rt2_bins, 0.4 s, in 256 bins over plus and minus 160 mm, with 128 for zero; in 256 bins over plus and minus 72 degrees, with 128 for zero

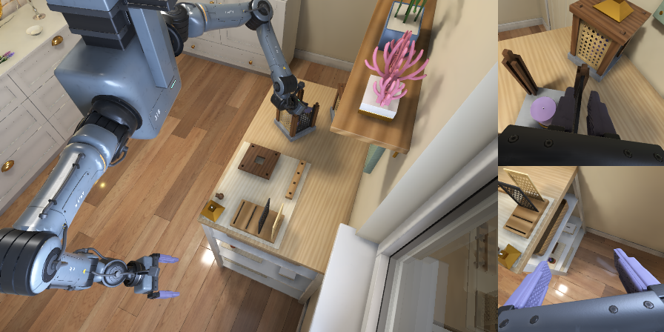R 212 -456 1062, 58 24 -77, 37 -93 -1, 94. L 534 418 995, 55 53 -64, 69 -72 0, 22. Base. Camera 507 -608 2045, -13 52 -84, 97 23 -2

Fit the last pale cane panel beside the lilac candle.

0 128 128 128 128 128 128 0 118 105 163 128 128 116 194 128 128 128
